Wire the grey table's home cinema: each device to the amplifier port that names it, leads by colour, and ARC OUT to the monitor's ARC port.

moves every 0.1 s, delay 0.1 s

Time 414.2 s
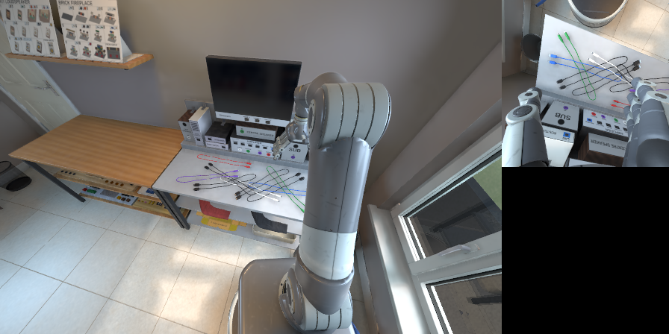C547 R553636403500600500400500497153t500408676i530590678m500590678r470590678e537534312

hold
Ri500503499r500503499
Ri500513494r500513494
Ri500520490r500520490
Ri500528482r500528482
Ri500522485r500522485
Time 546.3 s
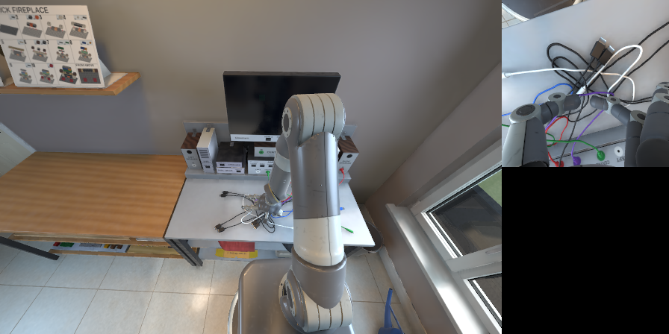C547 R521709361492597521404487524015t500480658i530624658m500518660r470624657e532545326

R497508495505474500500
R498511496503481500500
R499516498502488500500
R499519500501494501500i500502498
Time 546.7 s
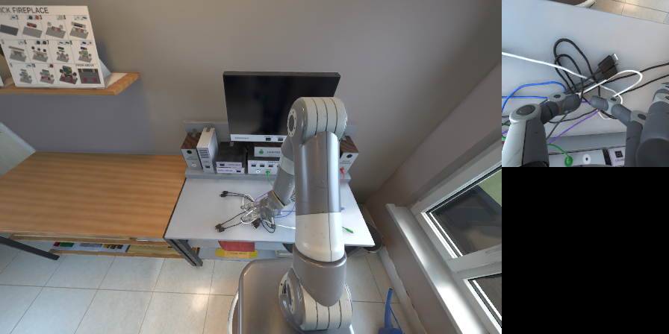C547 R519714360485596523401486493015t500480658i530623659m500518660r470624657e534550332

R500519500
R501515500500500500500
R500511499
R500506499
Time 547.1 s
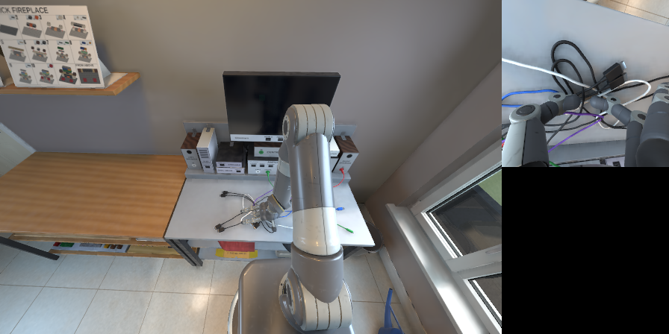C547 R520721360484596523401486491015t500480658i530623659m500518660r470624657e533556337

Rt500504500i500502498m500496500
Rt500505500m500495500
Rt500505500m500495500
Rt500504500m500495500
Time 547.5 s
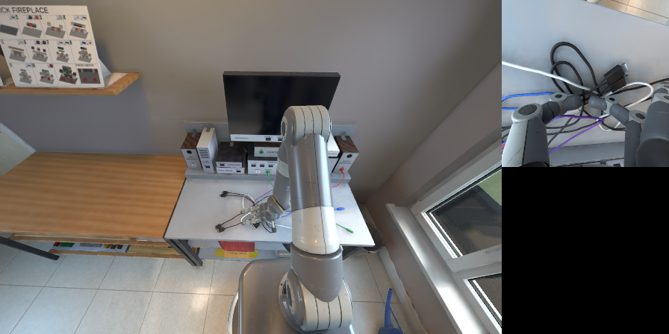C547 R520722360484596523401486491007t500484658i530622659m500514660r470624657e533557338

Rt500504500m500495500
Rm500495500
Rt500504500m500495500
Rt500504500
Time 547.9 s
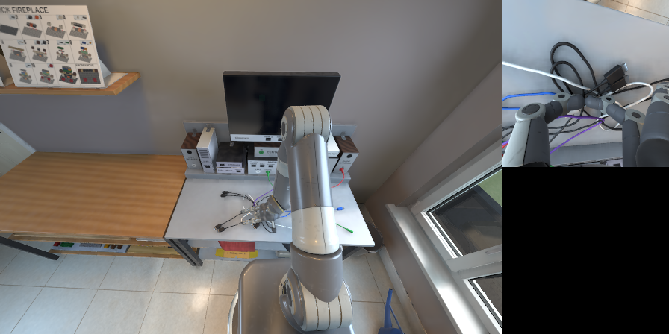C547 R520722360484596523401486491000t500487658i530622660m500508661r470624657e533556337

Rt500501499m500498499
Rt500502498i500501499m500496497r500497503
Rt500504497i500498501m500492495r500496504
Rt500507496i500495504m500488493r500493506
Rt500507496i500493506m500488493r500492506
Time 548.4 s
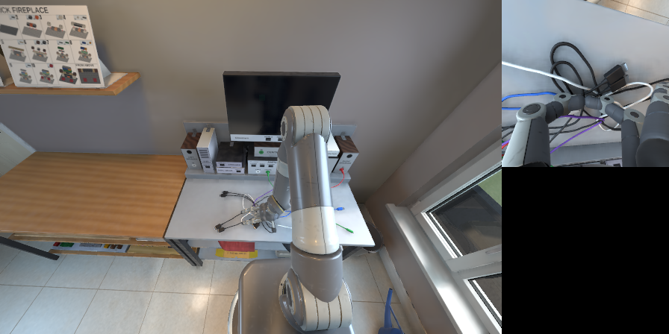C547 R520722360484596523401486491000t500488658i530619662m500507660r470622659e533556338

Ri500494504r500492506
Rt500505497i500493505m500491495r500492506
R500499500t500501499i500492505m500498499r500492505
R501494500t500500499i500496503m500499499r500492505
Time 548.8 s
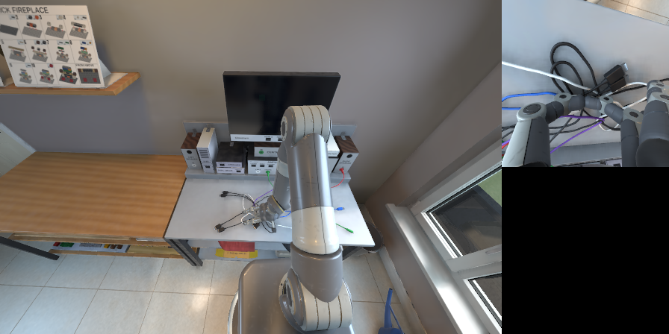C547 R520722360484596523401486491000t500489657i530610669m500507660r470612667e533556337

R503489500t500500499i500502498r500493504
R508491498500501500500t500500499r500498501
R514496497500502500500i500507495r500501499
R517499498500502500500i500509494r500503498
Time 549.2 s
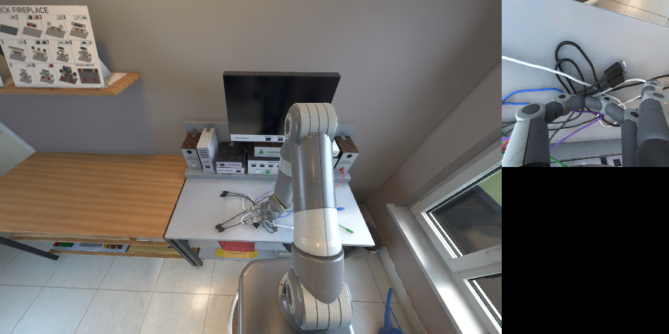C547 R522718359485596523401486492000t500487657i530606671m500508660r470605671e536553335

R517499497500503500500r500504498
R517500496499503500500i500505496
R517501495499504500500
R517501495499504500500
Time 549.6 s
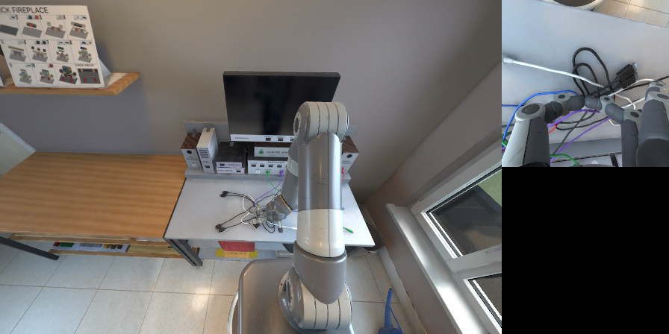C547 R531718357486596523401486498000t500487657i530613667m500507660r470610668e542553334

R516501494498504500500
R515502494498505500500i500504497
R513502495499504500500
R508501497499502500500
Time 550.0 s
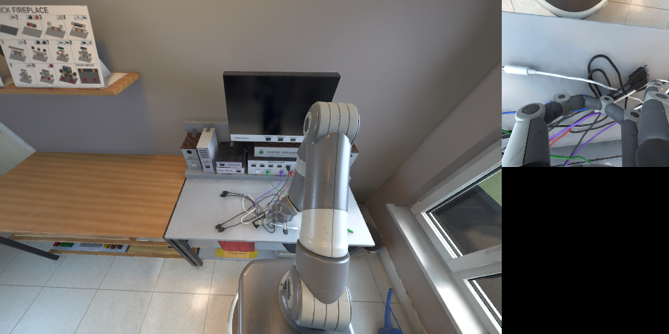C547 R537719355487597522401486504000t500487657i530613667m500507660r470610668e547553334

hold
hold
hold
R492496503i500502498m500499499r500502499
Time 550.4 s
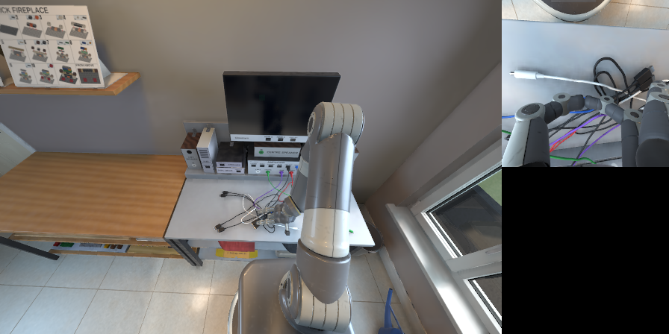C547 R538719354487597521401486505000t500487657i530615665m500507660r470610668e548553334

R484494506t500497500i500505496m500504500r500507495
R477495508501497499500t500493501m500510501r500512491
R473497509502494498500t500492501i500506495m500511501r500513490
R472499509502492498500i500505496
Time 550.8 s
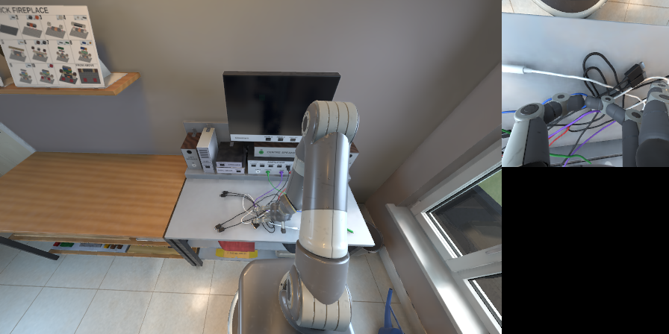C547 R530717357487597522401487502006t500484658i530618663m500513660r470618662e539551333

R473502508502492498500i500505496m500504500
R481508506502495498500
R490514504501497499500i500504496
R497514501t500501500m500499500
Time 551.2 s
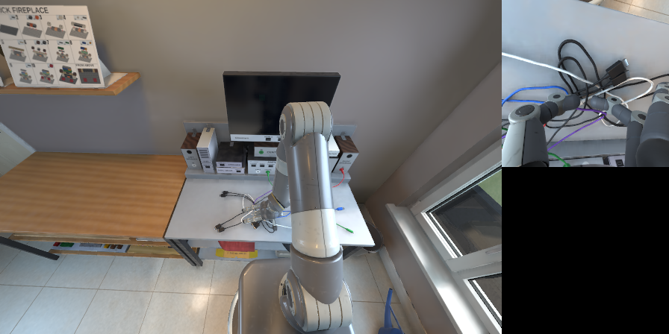C547 R521720361488597523401490491017t500479658i530623659m500519660r470625657e528555336

R500511500
R500506500t500501500
hold
hold
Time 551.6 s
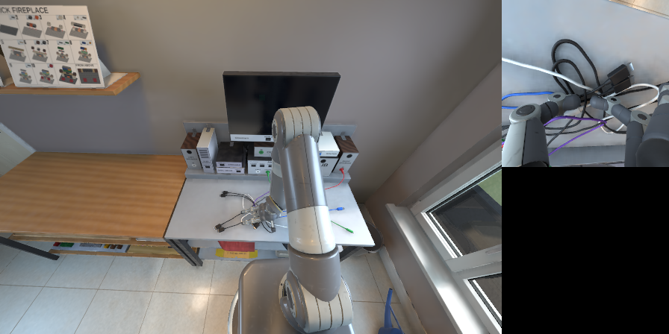C547 R520723361488597523401490491015t500480658i530624657m500518660r470625657e527558338

Rt500504500m500496500
Rt500505500m500495500
Rm500495500
Rt500504500m500495500
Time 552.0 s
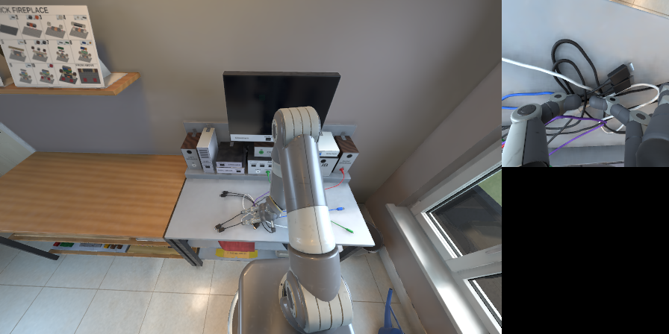C547 R520723361488597523401490491009t500483658i530624657m500515660r470625657e527558338

Rt500504500m500495500
Rm500495500
Rt500504500m500495500
Rt500504500m500494500
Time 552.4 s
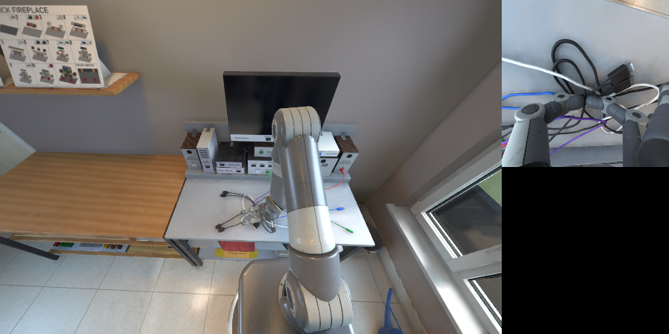C547 R520723361488597523401490491000t500486658i530624657m500510661r470625657e527558338

Rt500505499m500494499
Rt500503499m500497499
Rt500505497i500498502m500492495r500499501
Rt500508495i500494505m500487492r500495504
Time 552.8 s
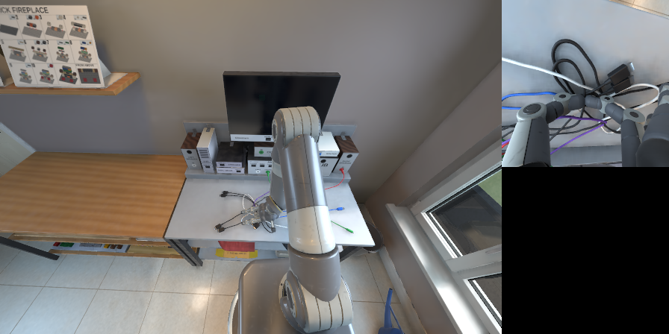C547 R520723361488597523401490491000t500488659i530624657m500509662r470625657e527558338

Rt500510493i500493506m500483489r500492507
Ri500492506r500492507
Ri500492506r500492506
Ri500492506r500492506
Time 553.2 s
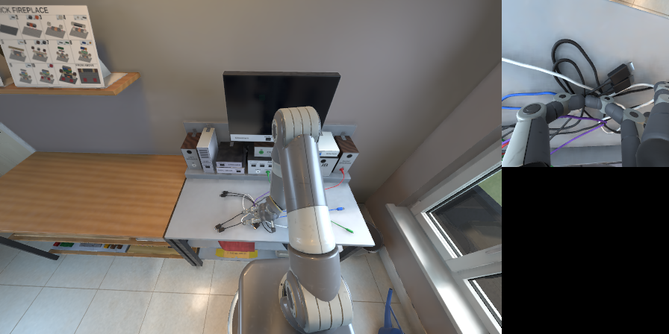C547 R520723361488597523401490491000t500488659i530617663m500508662r470617663e527558338

Ri500492505r500492505
Ri500492505r500492505
R500499500i500492505r500493505
R500496500i500492505r500492504
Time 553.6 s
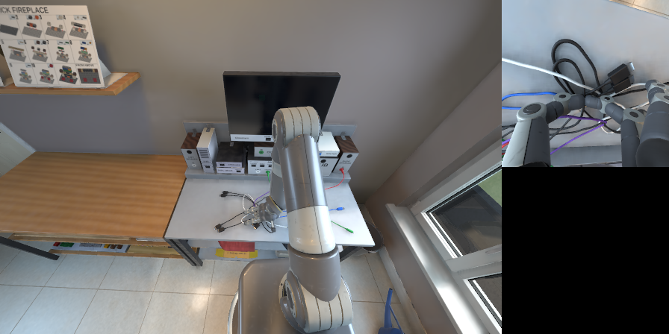C547 R520723361488597523401490491000t500488659i530607670m500508662r470607670e527558338

R500492500i500492505r500495503
R500491500i500493504r500499500
R500492500r500497501
R500495500r500497501
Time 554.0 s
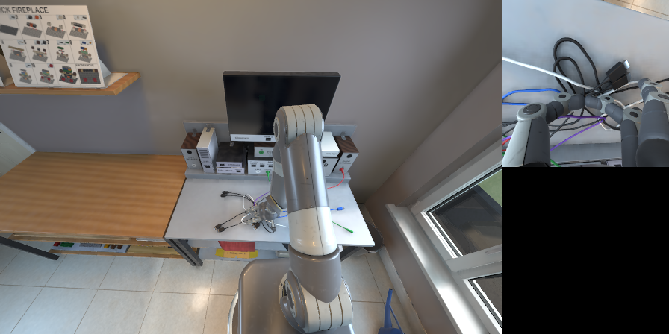C547 R520720361488597523401490491000t500488659i530599675m500508662r470602673e528554335

Rr500496502
Ri500499500r500496502
Rr500496502
R500500500500500501500i500499500
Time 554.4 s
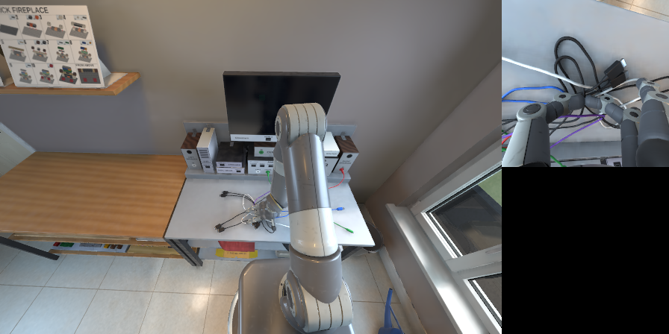C547 R520719361488597523401490491000t500488659i530596676m500508662r470597676e529554335

R502498499498500504500i500498500
R506496499496500506500
R511496499497500507500r500499500
R514497498497501506500
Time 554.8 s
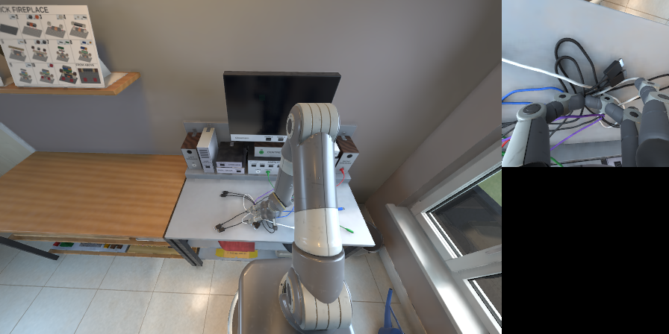C547 R522718360482596520402483492000t500488659i530594676m500508662r470595676e544554335

R516499496497502504500
R517500496497502502500
R517500495498503501500
R516501495498504501500
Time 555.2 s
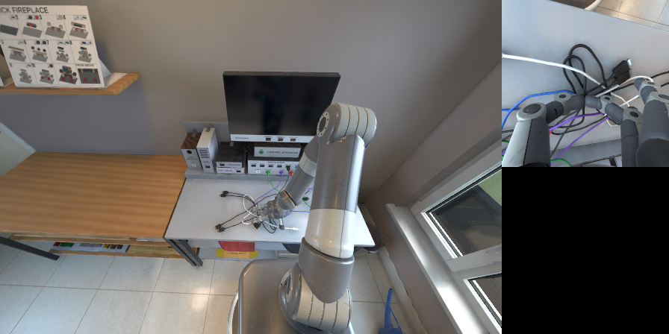C547 R529718359478596517402478495000t500488659i530594676m500508662r470594676e558554333

R516502494498504501500
R516502494498504500500
R515501494498504500500
R513501495499504500500
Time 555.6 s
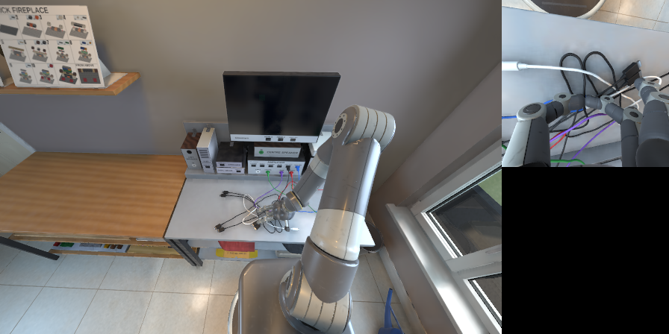C547 R536718356478596515403478502000t500488659i530594676m500508662r470594676e566555330

R508501497
hold
hold
hold
